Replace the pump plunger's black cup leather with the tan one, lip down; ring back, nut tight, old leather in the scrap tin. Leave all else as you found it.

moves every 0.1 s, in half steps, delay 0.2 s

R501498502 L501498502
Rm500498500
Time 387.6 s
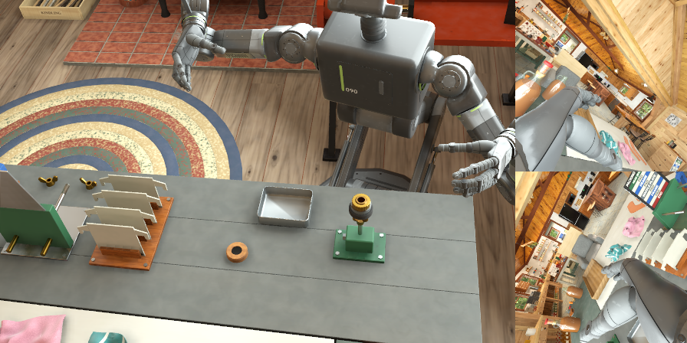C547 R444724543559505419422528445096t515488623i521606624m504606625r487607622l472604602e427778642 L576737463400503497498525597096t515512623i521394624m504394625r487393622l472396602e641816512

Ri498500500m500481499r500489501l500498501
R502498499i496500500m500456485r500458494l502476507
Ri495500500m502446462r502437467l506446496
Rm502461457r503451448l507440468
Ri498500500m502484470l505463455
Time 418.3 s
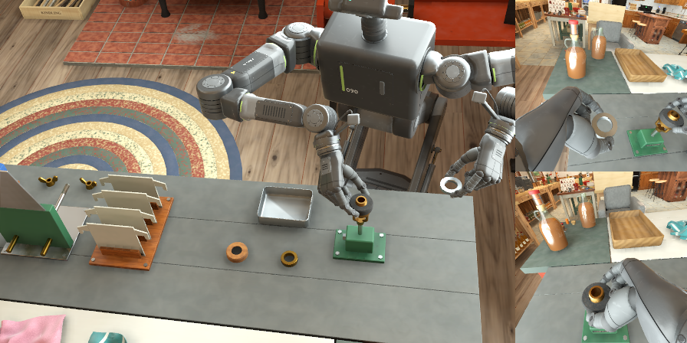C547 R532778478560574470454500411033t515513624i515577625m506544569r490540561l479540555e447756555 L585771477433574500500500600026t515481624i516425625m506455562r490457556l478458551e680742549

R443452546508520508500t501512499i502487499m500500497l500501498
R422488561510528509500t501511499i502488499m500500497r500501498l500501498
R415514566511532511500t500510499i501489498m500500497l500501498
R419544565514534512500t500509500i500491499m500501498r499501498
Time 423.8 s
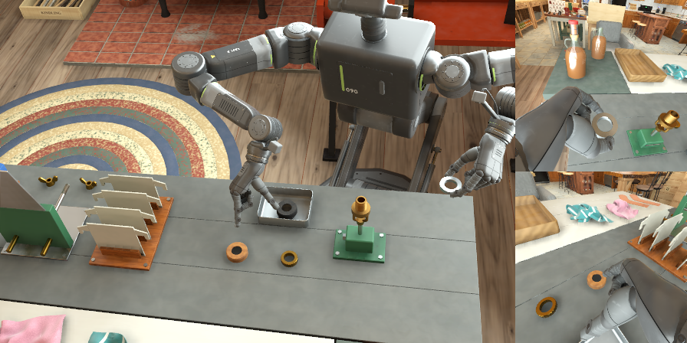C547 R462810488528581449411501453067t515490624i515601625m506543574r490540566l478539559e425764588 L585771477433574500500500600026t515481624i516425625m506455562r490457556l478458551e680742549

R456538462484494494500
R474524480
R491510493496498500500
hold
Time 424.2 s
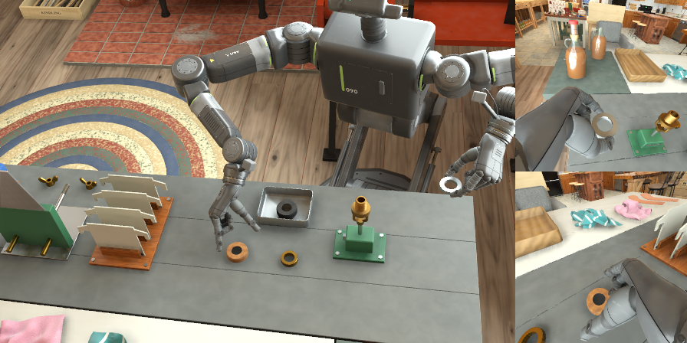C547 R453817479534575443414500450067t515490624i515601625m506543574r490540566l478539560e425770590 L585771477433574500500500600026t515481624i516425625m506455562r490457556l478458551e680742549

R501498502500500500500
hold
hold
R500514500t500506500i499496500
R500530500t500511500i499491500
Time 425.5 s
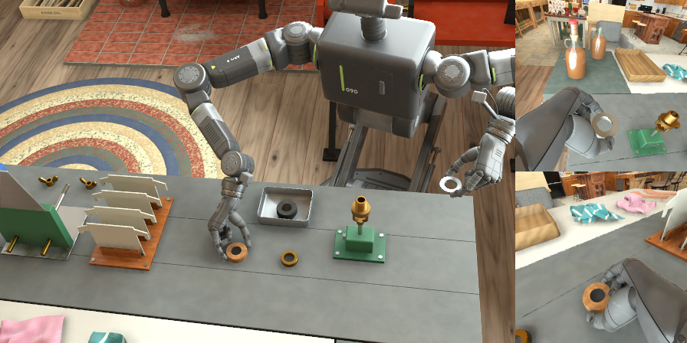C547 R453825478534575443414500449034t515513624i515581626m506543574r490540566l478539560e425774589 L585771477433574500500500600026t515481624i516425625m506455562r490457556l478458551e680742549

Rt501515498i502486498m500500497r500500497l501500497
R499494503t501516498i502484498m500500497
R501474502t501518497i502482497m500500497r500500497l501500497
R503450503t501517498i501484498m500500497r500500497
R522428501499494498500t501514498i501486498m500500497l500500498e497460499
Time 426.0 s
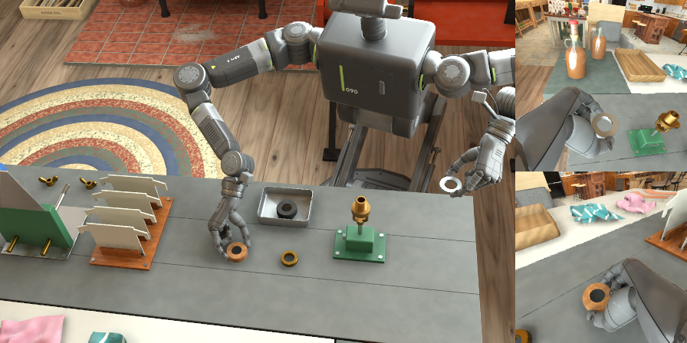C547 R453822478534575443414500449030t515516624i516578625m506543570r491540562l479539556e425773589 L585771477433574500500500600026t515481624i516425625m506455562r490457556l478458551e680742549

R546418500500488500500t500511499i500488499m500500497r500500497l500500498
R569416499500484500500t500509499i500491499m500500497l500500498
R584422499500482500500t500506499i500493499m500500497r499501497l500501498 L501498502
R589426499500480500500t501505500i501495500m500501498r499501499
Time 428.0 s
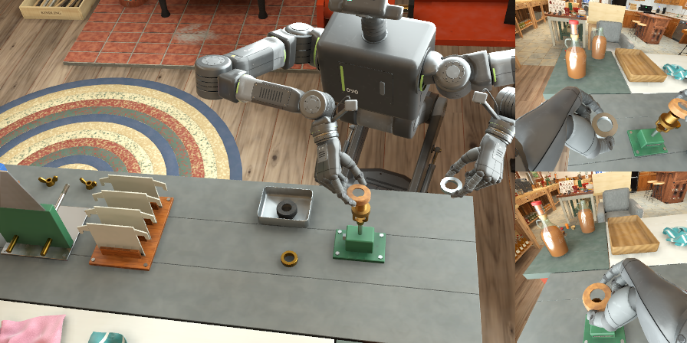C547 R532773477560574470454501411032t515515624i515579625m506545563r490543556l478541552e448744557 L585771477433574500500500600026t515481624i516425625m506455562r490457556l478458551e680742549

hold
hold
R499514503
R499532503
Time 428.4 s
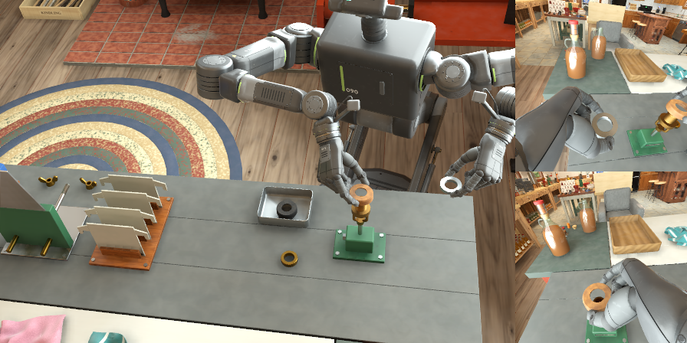C547 R532774478560574470454500411032t515515624i515579625m506545564r490543556l478541552e448744557 L585771477433574500500500600026t515481624i516425625m506455562r490457556l478458551e680742549

R500546504
R499548503
R499546503
R499540503
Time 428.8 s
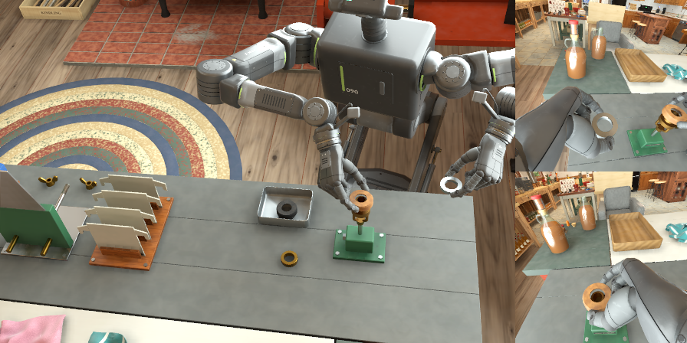C547 R532781478560574470454500411032t515515624i515579625m506545564r490543556l478541552e447748556 L585771477433574500500500600026t515481624i516425625m506455562r490457556l478458551e680742549

R499524503t501510499i501491500m500500499
Rt501511499i501489500
Rt501512499i501488499
Rl500500499
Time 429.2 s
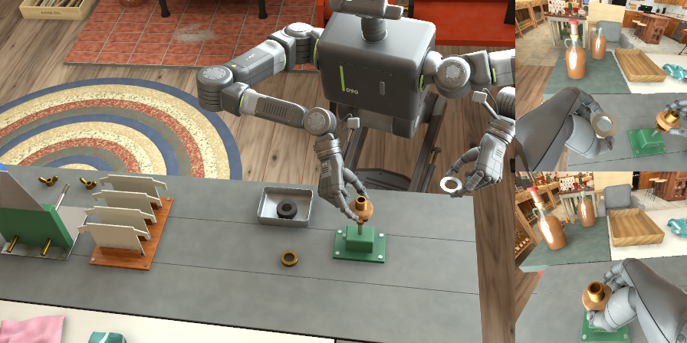C547 R532787478560574470454500411033t515515624i515580626m506545563r490543556l478541552e447752555 L585771477433574500500500600026t515481624i516425625m506455562r490457556l478458551e680742549

Rt500511499
Rt500506499i500494499 L488498503
Rt500501500i500501500l500500501 L467498503
R498496501t500499500i500501500 L462500503
R498496501t500499500i500502500 L475500502
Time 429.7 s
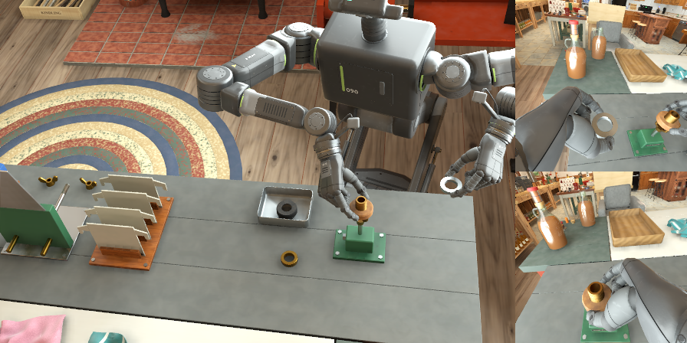C547 R532787478560574470454500411034t516514624i515580625m506545563r490543556l478541551e447752555 L583771477433574499500500600026t515481624i516425625m506455562r490457556l478458551e680743546

R499482503t500498500i500502500
R502460504t500498500i500503500
R499442503t500492500i500508500m500499504r500498503l501499502 L486496504
R496438502t500487500i500512500m500500506r500499503l501499503 L462498503
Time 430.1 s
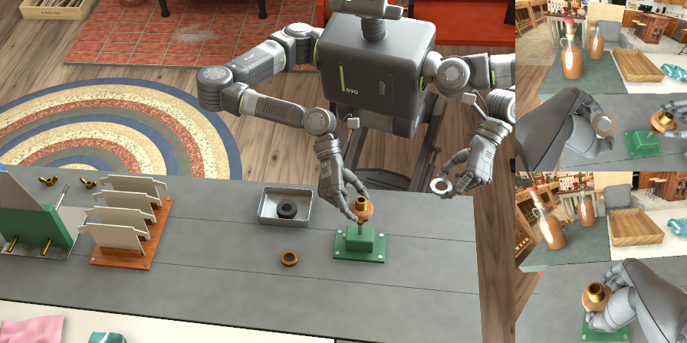C547 R532784478560574470454501411038t516512624i515583625m506545563r490543556l478541552e447750556 L580772477433574500500500600026t515481624i516425625m506455562r490457556l478458551e679744543

R496438502501498502500t500484500i500514500m500500506r500498507l500500504 L441502503
R489444500t500487500i500511500m500500506l500500503 L435502501
R474462496501496508500m500499505r500500503l500500503e497470514 L445500499500498500500e438652368
R458480494503496512500m500499504r500500502 L451500501
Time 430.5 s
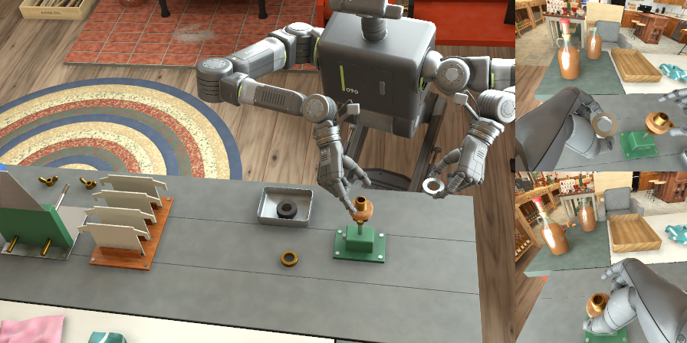C547 R532774478559575470455500411060t515496625i515598626m506545569r490541562l478541555e447744557 L572772477433574500500500600026t515481624i516425625m506455562r490457556l478458551e675757526

R454486493504494514500r500500502 L448498505
R448490496505494513500l501500501 L442500507
R431506490507490521500 L425500503
R418530485510488528500 L408502504
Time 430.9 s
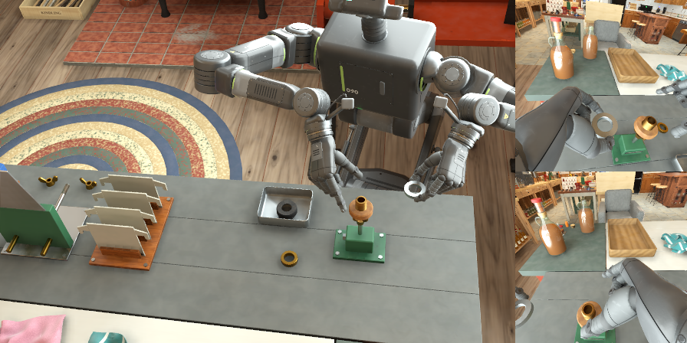C547 R524770476554580474458499409065t515492624i515599626m506544574r490541565l478540558e445740561 L562773477433574499499500600026t515481624i516425625m506455562r490457556l478458551e660779506

R419560484510486533500r500499501l500499501 L397504502
R432580488510486533500 L401504503
R445590493510486533500 L422502505
R451592492509488531500 L444500506
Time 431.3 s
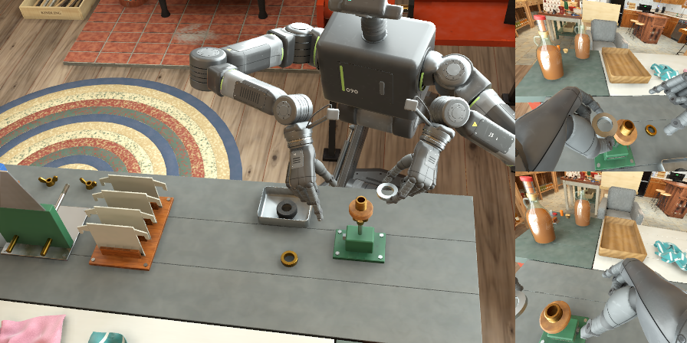C547 R508778473540590483466498406065t515492624i515599626m506544574r490540566l479540559e442743563 L544774477433574499499500600026t515481624i516425625m506455562r490457556l478458551e636785491

R453594492509488531500 L471498504
R453596492509488531500e505522487
R453596492509488531500
R455592491511488530500
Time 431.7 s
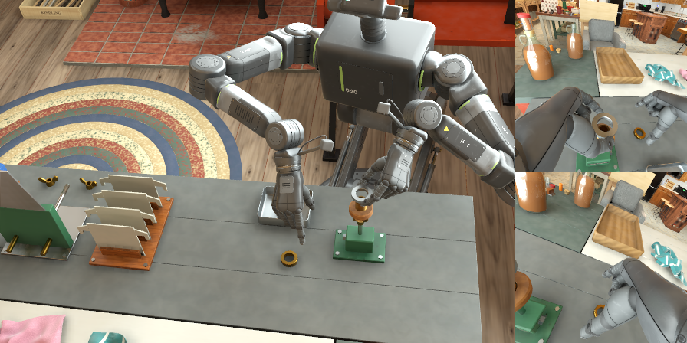C547 R496800471519598493476498403065t515492624i515599626m506544574r490540566l478539559e443748560 L534774477433574499499500600026t515481624i516425625m506455562r490457556l478458551e627786488

R460576493508490525500
R472554495505492517500
R485526500502496510500
L500496504
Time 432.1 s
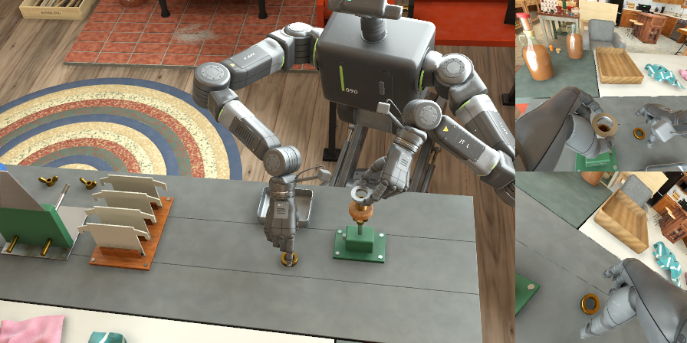C547 R488815470503600500483500401065t515492624i515599626m506544574r490540566l478539559e444753557 L534774477433574499499500600026t515481624i516425625m506455562r490457556l478458551e628786488

hold
hold
R501498502
hold
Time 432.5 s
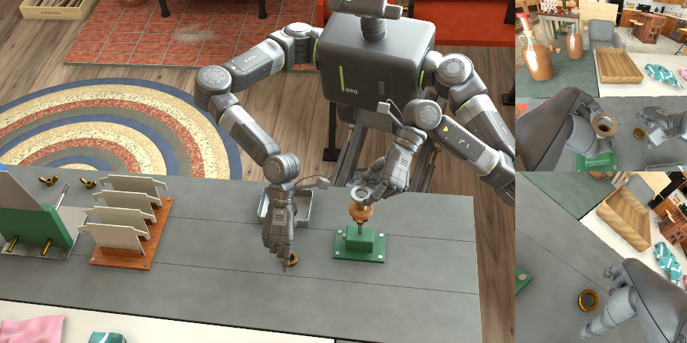C547 R487817470500600500484500401065t515492624i515599626m506544574r490540566l478539559e445753557 L534774477433574499499500600026t515481624i516425625m506455562r490457556l478458551e628786488

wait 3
R502512504t500504500i500499500 L502510504
R504528505t500509500i500494500 L502524504
R502540506t500512500i500492499 L502536504
R501534502t500511500 L499536503
R499522503t499512500i500498498 L499534503
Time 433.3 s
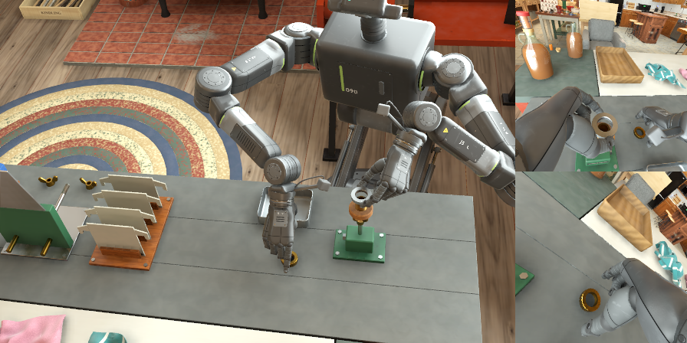C547 R488821470500600500484500401054t516499625i515593627m506544574r490540566l478539559e445756556 L534777477433574499499500600026t515481624i516425625m506455562r490457556l478458551e630788489

Rt500512500i500495499 L499528503
Rt500510500i500489500 L500516504
Rt500509500i500488500
Rt500507500i500488500
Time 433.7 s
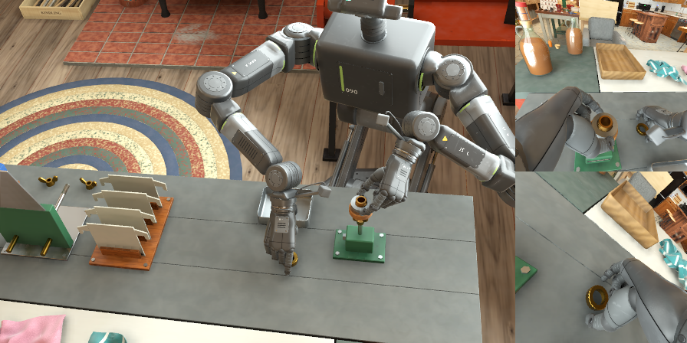C547 R488825470500600500484500401037t515514625i515586625m506544574r490540566l478539559e445757556 L534784477433574499499500600026t515481624i516425625m506455562r490457556l478458551e632791491

Rt500501500i500497500r500500499
Rt500506499i500494499m500500498r500501498l501500499
Rt501512497i501489498m500500497r500500497l501500497 Li501513497
Rt501514497i501486497m500500497r500500497
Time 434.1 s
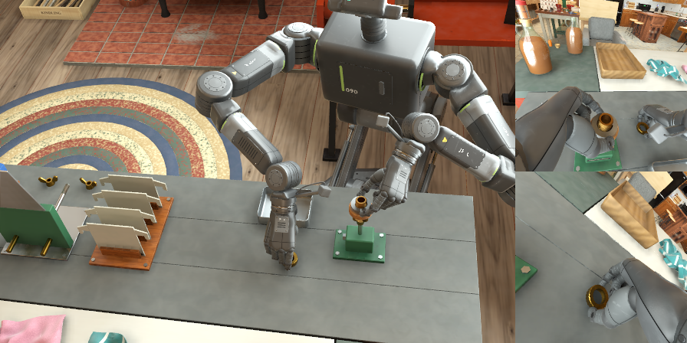C547 R488825470500600500484500401025t515519625i515576625m506544574r490540566l478539559e445757556 L534785477433574499499500600026t515481624i516425625m506455562r490457556l478458551e632791491

Rt501517496i502483496m500500497r500500497l501500498
Rm500500497r500500497l500500498 Lt502485497i501515497
Ri502483497m500500497r500500497l500500498 Lt502484497i501516497
Rm500500497r500500497l500500498 Lt502483497i501517497
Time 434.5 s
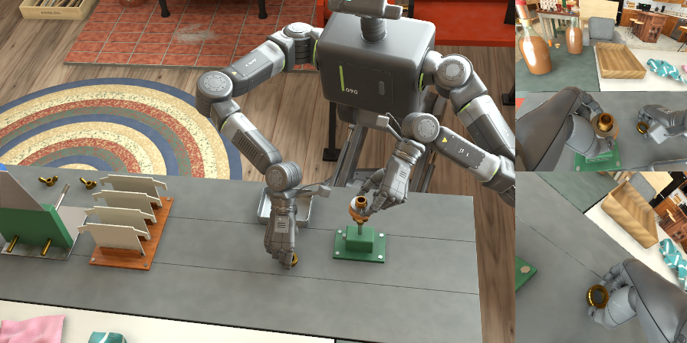C547 R488825470500600500484500401022t515522624i515574625m506544569r490540562l479540555e445757556 L534785477433574499499500600026t516481624i516425625m506455562r490457556l478458551e632791491

R499496503
Rm500500497r500501497l500501498
R499496503 Lt501484497i502516497
Rm500500497l500501498 Lt501485497i502515497
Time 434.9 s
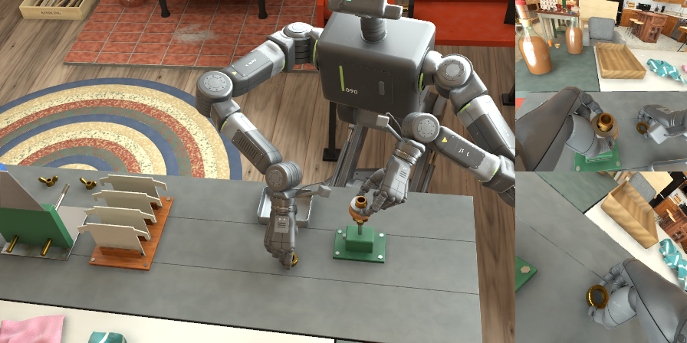C547 R488825470500600500484500401022t515522624i515574625m506544566r491540559l479540553e445757556 L534784477433574499499500600026t516481624i515425625m506455562r490457556l478458551e632791491

Rm500501498r499501499l500501499
Lt500486498i501514497
R499484503 Lt500493499i500507499
R501460502r500502499 Lt501500500i500500501
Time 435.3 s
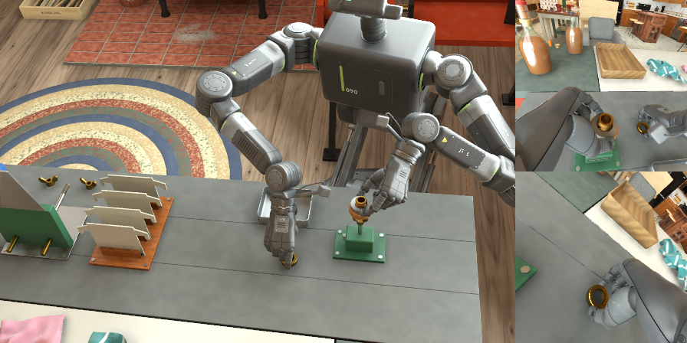C547 R488825470500600500484500401023t515522624i515574625m506544563r490541557l478541551e445757556 L534785477433574499499500600026t516481624i515425625m506455562r490457556l478458551e632791491

R508432503498496501500 L501496502t500501500i500499500
R519410505500488500500 Lt500501500i500499500
R534398508500480500500 L498484501t500502500i500498500
R545394509500472500500 L499462503t500502500i500497500
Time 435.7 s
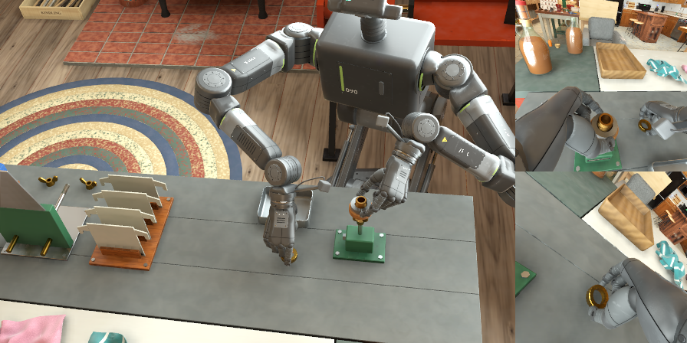C547 R489814470500600500487500401023t515522624i515574625m506545563r490543556l478541551e445752557 L534784477433574499499500600029t516483625i515423625m506455562r490457556l478458551e632791491

R553396512500468500500 L503438503t500508500i500492500m500501504r500502504l500500502e483464481
R555396512500466500500 L512422502t500513500i500487500m500501506l500501503e485452480
R555396512500466500500 L536432502t500517500i500484500m500500506r500502507l501503504
R556396509500466500500 L569458504t499515500i500487500m500500506l501502505
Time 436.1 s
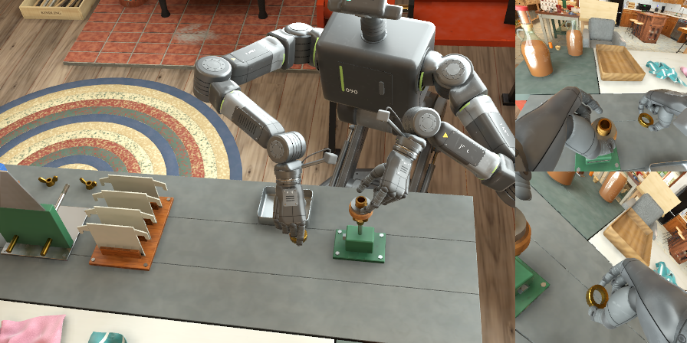C547 R498796472500600500505500400023t515522624i515574625m506545563r490543556l478541551e447743558 L535776477433574499499500600037t515488625i515417626m506456565r490458558l478459552e629785488

R563404510499466498500 L597486503m500500505r500500504l500500503
R575414514500464500500e534470483 L611500501m500501504r500500502l500500503
R581440516500464500500e535476481 L605502501r500500502
R578470515500470500500 L588502502
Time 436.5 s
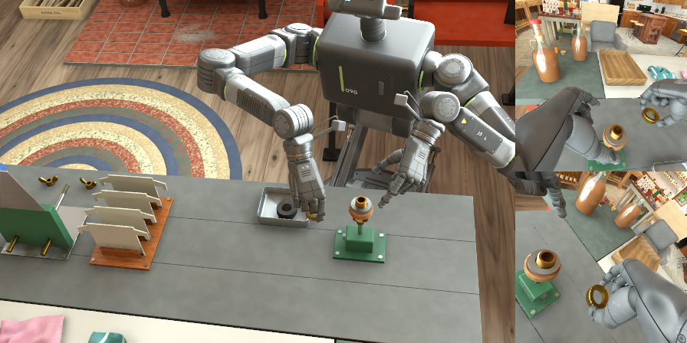C547 R509777473500600500528500404023t515522624i515574625m506545563r490543556l478541551e452736556 L549769477433574499499500600062t514506625i515401626m506456572r490459564l478461557e646782496

R569494514501476497500 L572502502m500500501r500500501l500500501
R559504512501480497500 L557502502e607396615
R543502510500486500500 L547498504e591352629
R529500507500492500500 L543496504e560356622
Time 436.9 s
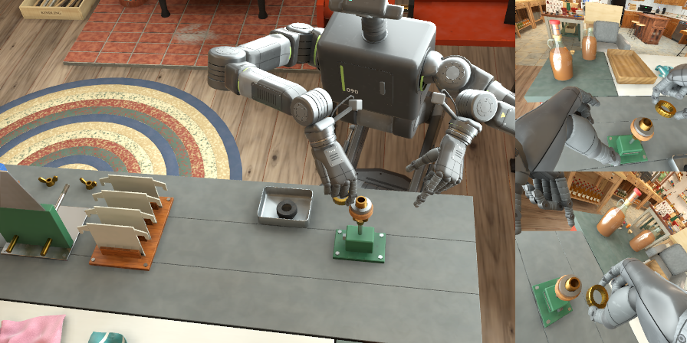C547 R525772476500600500547500412023t515522624i515574625m506545563r490543556l478541551e458735552 L566771477433574499499500600062t514506625i515401626m506457574r490459566l478461559e669770516

R520500507500494500500 L542498502500500500500
R520502507499494498500 L541500500
R519502505499494498500 L541500500
R512500503500496500500 L546498500
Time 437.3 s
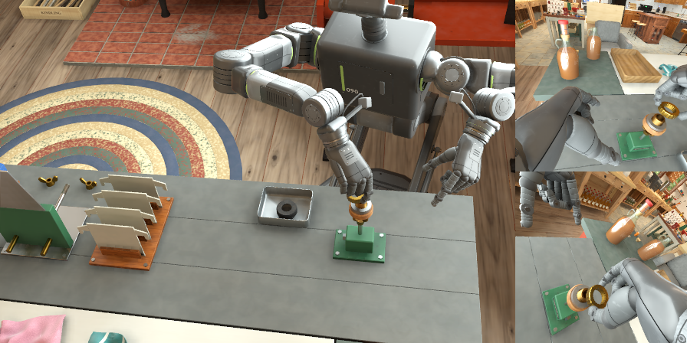C547 R531773477500600500553500415023t515522624i515574625m506545563r490543556l478541551e461736550 L576771477433575500499500600062t514506625i515401626m506457574r490459566l478461559e678748537

L548498501
L534498503
hold
hold
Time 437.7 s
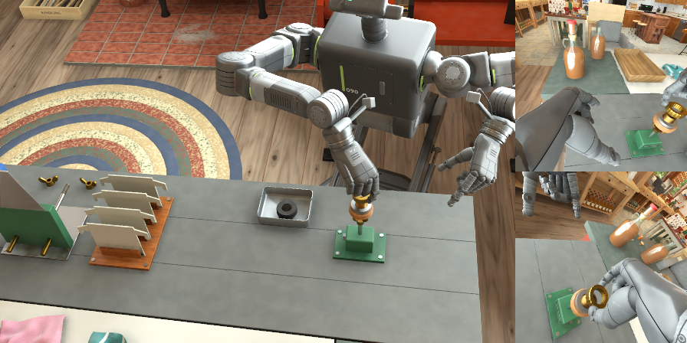C547 R533773477500600500555500416023t515522624i515574625m506545563r490543556l478541551e461736549 L584771477433574499499500600062t514506625i515401626m506457574r490459566l478461559e680742549

hold
hold
R500508506
R499520509
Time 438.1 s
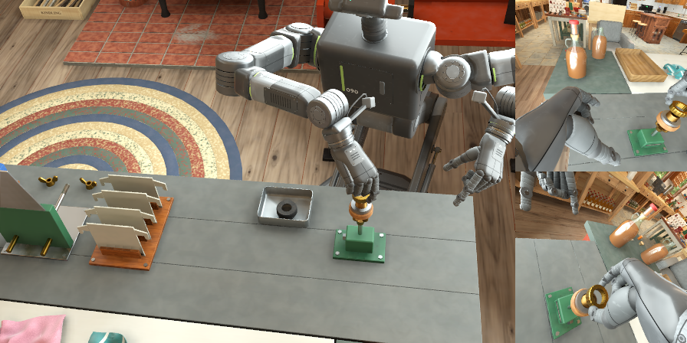C547 R533773477500600500554500416023t515522624i515574625m506545563r490543556l478541551e461736549 L585771477433574499499500600062t514506625i515401626m506457574r490459566l478461559e680742549

R499528507
R500524504500506500500
R499514503498538501500
R499504503498574501500
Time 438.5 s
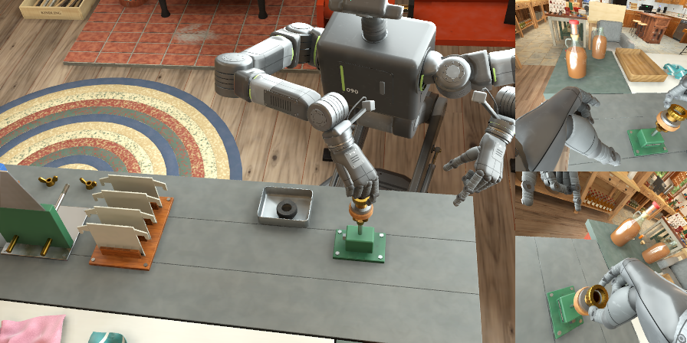C547 R533778478500600501553500415023t515522624i515574625m506545563r490543556l478541551e460738549 L585771477433574500499500600062t514506625i515401626m506457574r490459566l478461559e680742549

R500496504500600500500
R500496504500612500500
R499496503500620500500t502515497e594456480
R499496503500622500500e597498461
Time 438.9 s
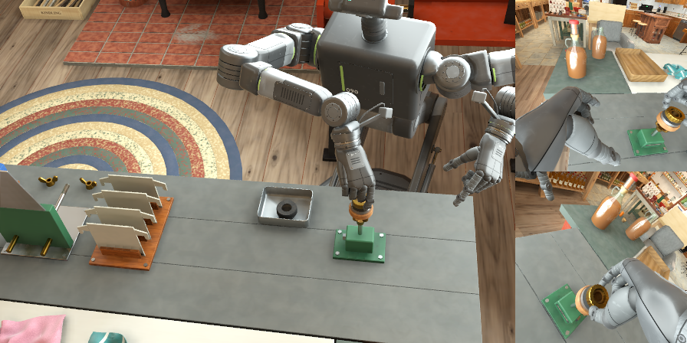C547 R533779478500600500496500400022t515522624i515574625m506545563r490543556l478541551e469727549 L585771477433574499499500600062t514506625i515401626m506457574r490459566l478461559e680742549

R499496503500622500500e604520454
R498498505500622500500
R499496507500594500500t500514497i501484496
R499496507501550502500i501485497
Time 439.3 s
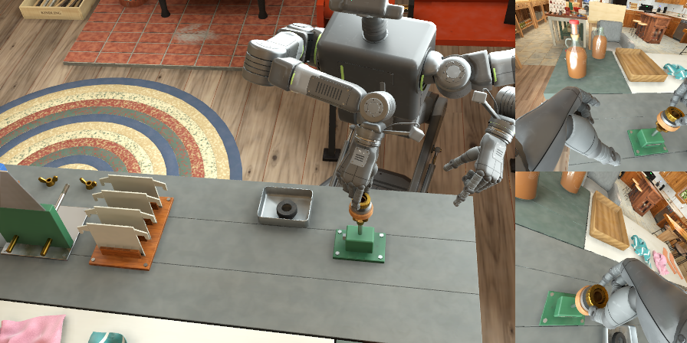C547 R533779477501600500431500427023t515522624i515574625m506545563r490543556l478541551e488727542 L585771477433574499499500600062t514506625i515401626m506457574r490459566l478461559e680742549

Rt500513497
R499496507500500500500
Ri501486497
hold
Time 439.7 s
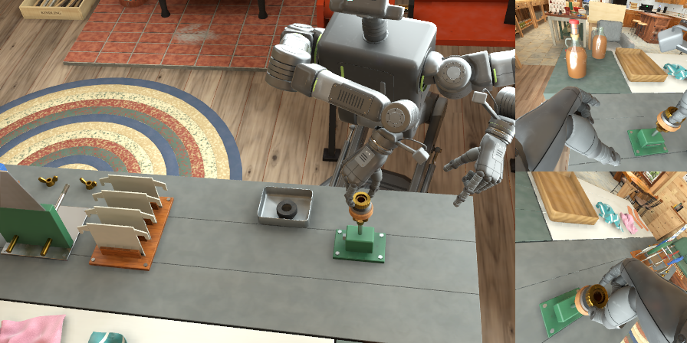C547 R533779477500600500411500454023t516522624i515574625m506545563r490543556l478541551e494728541 L585771477433574500499500600062t514506625i515401626m506457574r490459566l478461559e680742549

R497498499500496500500t499509498i501489498
R488502472500490500500t499503500i500497500
R476504449500484500500t500499500i500501500e499528487
R464504441500480500500i500504500e491534484
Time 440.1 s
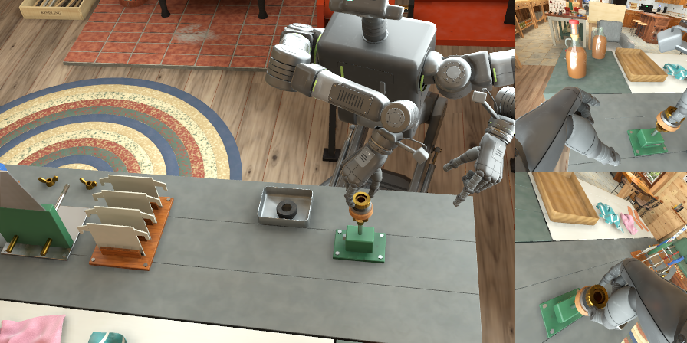C547 R533779475500600500413500450027t514516625i515571625m506545563r490543556l478541551e495729540 L585771477433574499499500600062t514506625i515401626m506457574r490459566l478461559e680742549

R454506452500480500500t502505499i500505500e475526491
R445504478500478500500t498506499i500504500
R444498506498478501500t495501499i500505500m500499502r500499502l500499502 L494496502500500500500
R460498534498478501500t492498500m500499506r500498504
